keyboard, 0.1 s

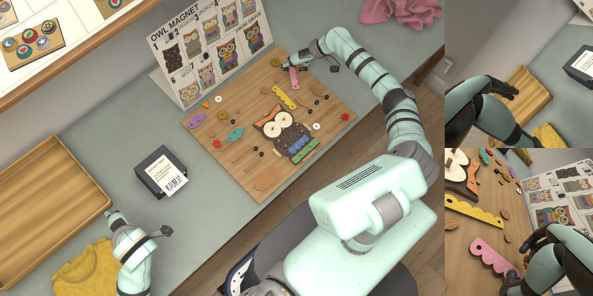R 270 1392 852, -7 100 4, -100 -7 -6, 18, tips 14 18 90, 14 61 92, 6 37 62. L -211 1140 248, 0 100 0, 67 0 -74, 81, tips 13 10 103, 18 -89 104, 3 -90 105. Base. Camera 1431, 2 93 38, 100 -2 0

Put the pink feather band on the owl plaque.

R> f2 w1
